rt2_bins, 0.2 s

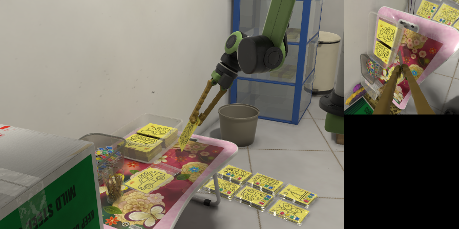R 403 653 394, -30 43 -85, 50 -69 -53, 1. Camera -583 188 854, 81 45 -38, 48 -88 -3

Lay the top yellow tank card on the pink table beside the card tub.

0 128 129 115 128 128 128 255
